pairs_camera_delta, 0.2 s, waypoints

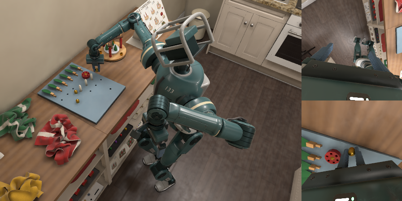R -368 -210 1627, -7 61 79, 99 -1 10, 20. L 6 150 886, -8 62 78, -43 -73 54, 110. Base. Camera 1232, 8 -62 -78

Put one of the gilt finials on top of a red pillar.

R: position x=+12 y=-49 z=+2 rotation rx=-0.3 ry=-0.1 rz=-0.9 grip=-20 | L: position x=+0 y=+0 z=+0 | base forward=+0 left=+0 turn_left=+0.0
